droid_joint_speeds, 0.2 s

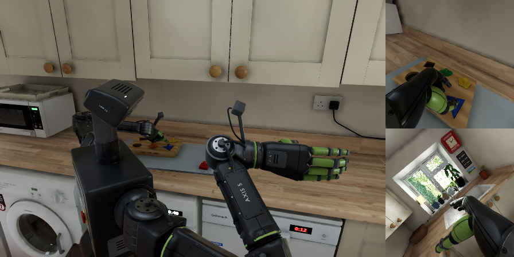R joints 82 70 -31 141 28 -115 134, 402 -376 421, 99 1 -14, 2 -99 14, 96, tips 15 -12 123, 21 106 124, 4 106 125, -13 107 122, -28 104 102. L joints 53 97 -61 123 33 -75 150, 436 541 102, 71 6 -70, 8 -100 0, 20, tips 15 -22 124, 15 -71 125, 7 -43 74, -10 -41 65, -22 -39 59. Torso joints 404. Base. Camera -110 -678 665, 48 80 -35, 86 -52 0

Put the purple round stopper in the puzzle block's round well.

[0.00, 0.00, 0.00, 0.00, 0.00, 0.00, 0.00, 0.00, 0.000, 0.000, 0.000, 0.000, 0.000, 0.000, 0.000, 0.000, 0.000, 0.000, 0.000, 0.000, 0.000, 0.000, 0.000, 0.12, -0.80, 0.27, -0.21, -0.09, -0.54, -0.35, 0.79, 0.000, 0.000, 0.000, 0.000, 0.000, 0.000, 0.000, 0.000, 0.000, 0.000, 0.005, 0.005, 0.000, 0.000, 0.000, 0.000, 0.000, 0.000, 0.00]
